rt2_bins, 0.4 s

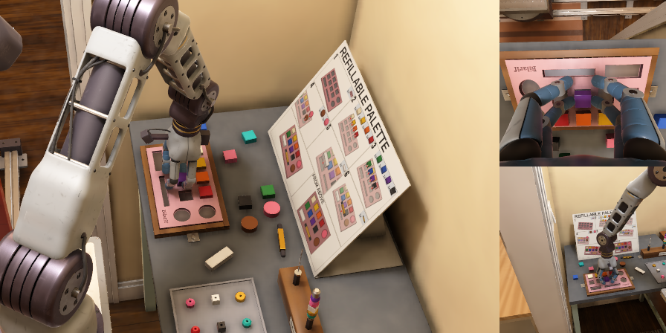R 556 414 36, -14 1 -99, 0 100 1, 26, tips 18 -21 146, 18 21 146, -18 20 147, -18 -20 147. Base. Camera 373 -773 1401, 19 65 -74, 98 -21 6

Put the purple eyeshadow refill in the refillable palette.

0 128 128 128 128 128 128 183 128 128 128 128 128 128 128 132 128 128 124 128 128 128 128
